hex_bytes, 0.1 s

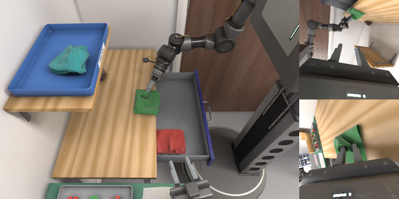R -29 763 648, -48 66 -58, 2 67 74, 22. L 80 620 223, -24 9 97, -97 0 -24, 42. Base. Camera 1557, -2 79 61, 100 2 0

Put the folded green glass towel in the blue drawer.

8007D77FD800800800BC68008008008008008009E7800800800
